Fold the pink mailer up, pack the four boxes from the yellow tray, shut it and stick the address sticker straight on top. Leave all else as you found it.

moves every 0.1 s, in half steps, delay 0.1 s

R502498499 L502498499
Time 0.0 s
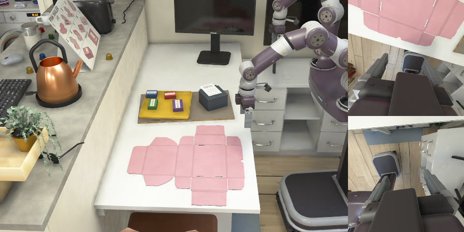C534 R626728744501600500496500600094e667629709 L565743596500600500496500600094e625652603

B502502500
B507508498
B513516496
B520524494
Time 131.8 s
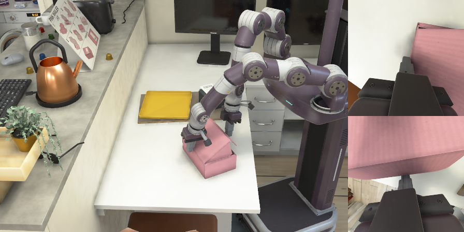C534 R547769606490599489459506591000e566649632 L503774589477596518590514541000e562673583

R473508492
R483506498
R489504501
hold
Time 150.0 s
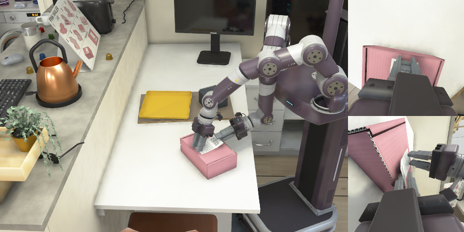C534 R534767597409533475470406483013e586681618 L512770585473595485450500587027e578674592

hold
R498504501
R512504509499496498500
R524502518496488498500
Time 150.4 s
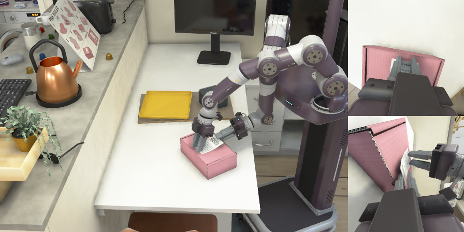C534 R535767597409533474470406483013e586681618 L512770585473595485450500587027e578674592

R525500525491470496500
R520502528486452492500
R517516530482442489500
R518532527482444489500
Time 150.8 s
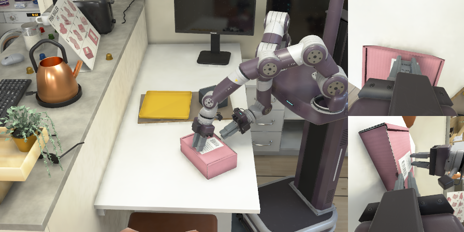C534 R541767602420535450470406482013e583680624 L512770585473595485450500587027e578674592

R513550518487464494500
R502562508
R493552499
R489536497 L497510499
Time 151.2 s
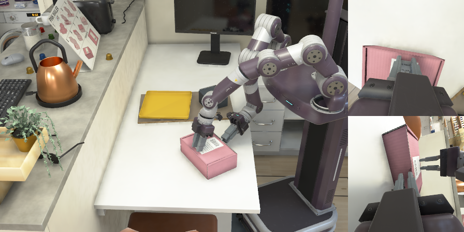C534 R543777605434533433471406483013e569691634 L512770585473595485450500587026e578674592

R490520499 L508510507
L522512515
L531510519
L533510518
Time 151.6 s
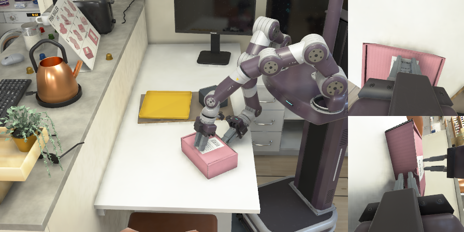C534 R542780605434533432471406483013e568696635 L515770587473595484450500587026e580673593

L533510518
L532510521
L532510521
L532510521
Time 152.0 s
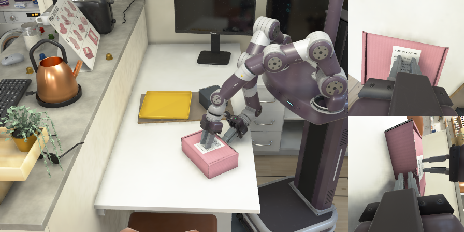C534 R542780605434533433471406483013e569695635 L522771591473595485450500587026e584670595

L531510519
L531510519
L531510519
R494500506 L531504519
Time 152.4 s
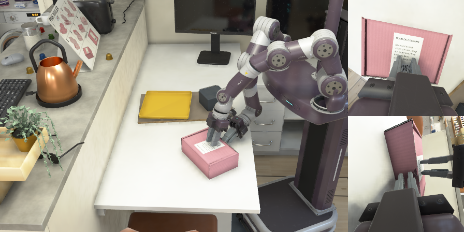C534 R542780605434533433471406483013e568695635 L528771595472595484450500587027e588668597

R487486526499500498500 L524478510
R481470552501500497500 L513448495502498499540
R478454570503500494500 L523438471502498499540
R473442575506502490540 L541442447499500498540
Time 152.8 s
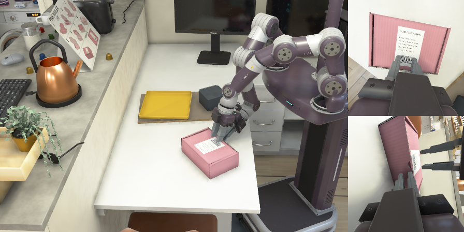C534 R540774612434534433469406482013e564692640 L534764595472595485450499587047e593663597

R471436574513508486540 L552448434499500498518
R471436574518514483540 L556452429
R471438574524520482527 L558454428
R471442571527524482500 L554456433
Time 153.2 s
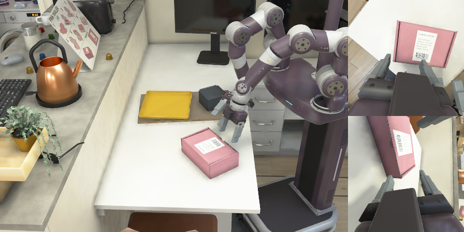C534 R535760627434548442459412475081e557671657 L546752581472595485450499587081e605650590

R476452559522524485500 L545464442
R481464548516520488500 L533472456
R486484528510512494500 L516486475
R491498512
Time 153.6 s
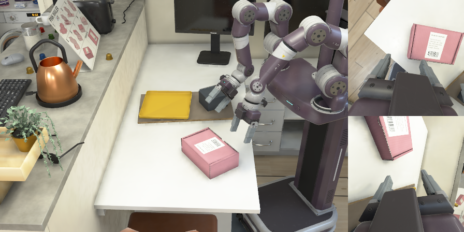C534 R532749638432561460447421469080e563649662 L556745571473595485450499587081e614640586

hold
hold
hold
hold
L495502503
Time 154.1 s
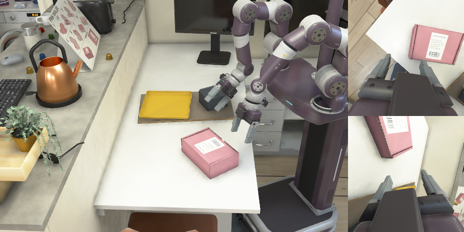C534 R531749639431561461447421469080e564647662 L556745570473595485450500586081e614639585

hold
hold
hold
hold
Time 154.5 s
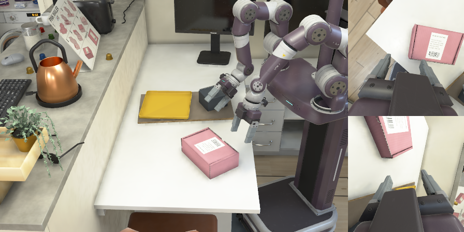C534 R531749639431561461447421469080e564647662 L556745570473595485450500586081e614639585

hold
hold
hold
L495504503
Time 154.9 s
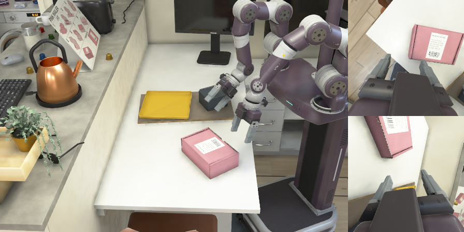C534 R531749639431561461447421469080e564647662 L556745570473595485450500586081e614639585

hold
hold
hold
hold
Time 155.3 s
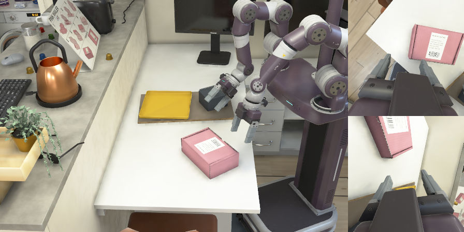C534 R531749639431561461447421469080e564647662 L556745570473595485450500586081e614639585

done
